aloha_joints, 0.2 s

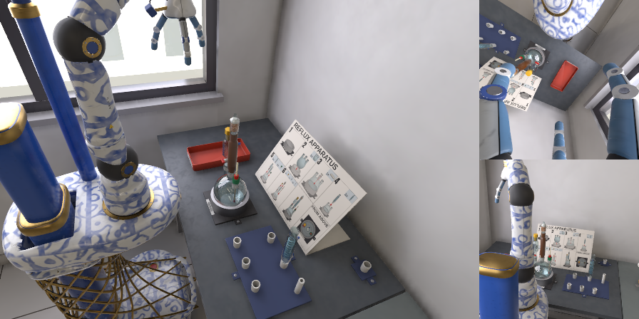R joints -30 -7 2 73 0 115 -58, 290 144 568, 0 0 -100, 0 100 0, 142, tips 0 -82 147, 71 41 147, -71 41 147. Torso joints 533. Camera 138 -691 881, 30 69 -65, 94 -35 7
[-0.524, -0.130, 0.027, 1.272, 0.004, 2.000, -1.019, 1.00, 0.000, -0.082, 0.147, 0.071, 0.041, 0.147, -0.071, 0.041, 0.147, 0.533]

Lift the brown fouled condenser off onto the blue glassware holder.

[-0.524, -0.130, 0.027, 1.273, 0.004, 1.999, -1.019, 1.00, 0.000, -0.082, 0.147, 0.071, 0.041, 0.147, -0.071, 0.041, 0.147, 0.533]
